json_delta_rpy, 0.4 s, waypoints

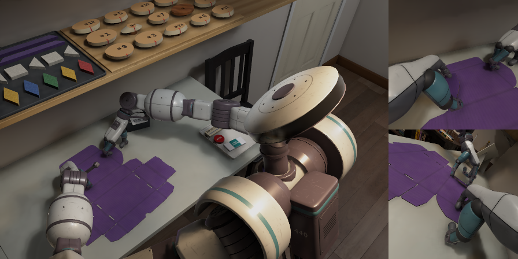R 839 -8 800, 0 8 -100, -7 99 8, 29, tips 25 24 132, 25 93 134, 8 54 93. L 792 209 826, 8 -38 -92, -100 -6 -6, 51, tips 23 -12 154, 20 -113 154, 9 -54 93. Base. Camera -151 662 2087, 45 -56 -69, -73 -67 7

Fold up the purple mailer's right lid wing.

{"right": {"position": {"x": 2.7, "y": 15.9, "z": -3.1}, "rotation": {"roll": 0.5, "pitch": 0.1, "yaw": -1.5}, "grip": 0.25, "thumb": {"thumb_x": -2.6, "thumb_y": -1.5, "thumb_z": 2.7}, "index": {"index_x": -0.1, "index_y": 0.0, "index_z": 2.0}, "middle": {"middle_x": 0.0, "middle_y": 0.0, "middle_z": 0.1}}, "left": {"position": {"x": 0.6, "y": 0.1, "z": -14.1}, "rotation": {"roll": 0.1, "pitch": 0.1, "yaw": 0.3}, "grip": 0.48, "thumb": {"thumb_x": -4.8, "thumb_y": 11.0, "thumb_z": -0.9}, "index": {"index_x": 1.4, "index_y": 10.8, "index_z": 0.3}, "middle": {"middle_x": 0.0, "middle_y": 0.0, "middle_z": 0.1}}}
